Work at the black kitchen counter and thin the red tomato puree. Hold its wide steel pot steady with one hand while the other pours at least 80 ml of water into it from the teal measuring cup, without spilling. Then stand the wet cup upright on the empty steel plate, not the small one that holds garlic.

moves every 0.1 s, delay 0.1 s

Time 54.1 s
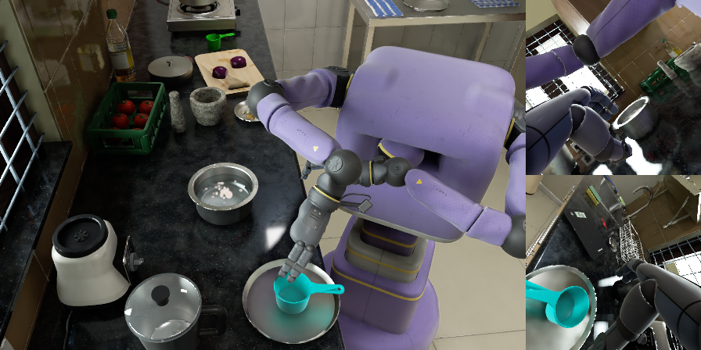C542 R517684393470595512456498410083t517477597i526604599m507604599e502643474 L532691457437577512575564486050t517493606i526427606m507427606e637683404

done
